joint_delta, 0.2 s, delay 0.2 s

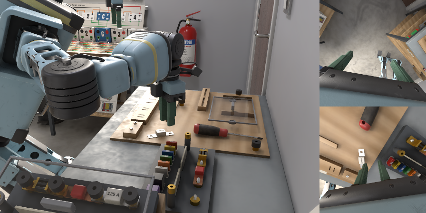R joints 101 82 -65 123 -90 95 30, 401 -405 883, 1 -1 -100, 18 -98 1, 29. L joints 13 120 34 113 121 -90 37, 418 369 1046, 0 0 -100, 0 -100 0, 110. Torso joints 344. Base. Camera 128 -1147 1255, 29 87 -39, 95 -32 0

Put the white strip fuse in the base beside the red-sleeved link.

R524470457556488493714500 L500500500500500500500500
